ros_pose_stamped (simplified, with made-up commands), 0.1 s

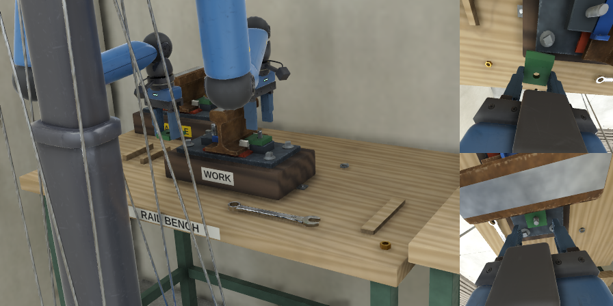R 404 -73 163, 0 0 -100, 100 0 0, 62. L 298 148 138, 1 0 -100, -9 -100 0, 48. Base. Camera -894 -942 631, 76 57 -33, 58 -81 -8
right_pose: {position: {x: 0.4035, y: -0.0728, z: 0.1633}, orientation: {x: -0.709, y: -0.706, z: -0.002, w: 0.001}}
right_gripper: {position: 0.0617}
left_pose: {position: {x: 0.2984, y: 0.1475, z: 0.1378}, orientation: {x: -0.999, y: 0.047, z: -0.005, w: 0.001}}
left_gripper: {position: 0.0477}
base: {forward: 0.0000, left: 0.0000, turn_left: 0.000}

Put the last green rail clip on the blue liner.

right_pose: {position: {x: 0.4033, y: -0.0730, z: 0.1631}, orientation: {x: -0.709, y: -0.705, z: -0.002, w: 0.001}}
left_pose: {position: {x: 0.3230, y: 0.1340, z: 0.1517}, orientation: {x: -0.976, y: 0.219, z: -0.004, w: 0.000}}
left_gripper: {position: 0.0384}
base: {forward: 0.0000, left: -0.0001, turn_left: 0.000}
